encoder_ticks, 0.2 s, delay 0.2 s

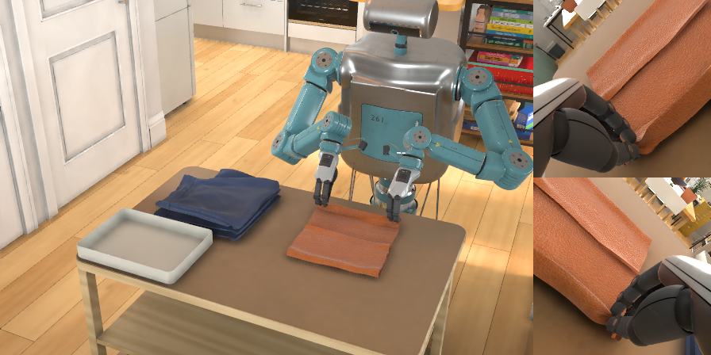R joints 49 14 -43 120 9 -108 47, 512 -85 834, 2 0 -100, 100 -1 2, 0, tips 16 48 123, 21 64 124, 4 60 125. L joints 66 35 -63 123 29 -97 68, 513 121 834, 2 0 -100, -100 1 -2, 0, tips 16 -43 124, 21 -58 125, 4 -56 125. Torso joints 198. Base. Camera 2146 480 1829, -80 -37 -47, -42 91 0
2601,2212,1558,3413,2150,817,2588,0,16,48,123,21,64,124,4,60,125,2803,2445,1335,3450,2380,949,2824,0,16,-43,124,21,-58,125,4,-56,125,198,0,0,2048

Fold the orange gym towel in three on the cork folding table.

2668,2184,1592,3344,2186,814,2557,0,16,56,120,21,60,123,4,58,124,2850,2424,1372,3380,2435,958,2776,0,16,-57,120,21,-52,123,4,-52,124,198,0,0,2048
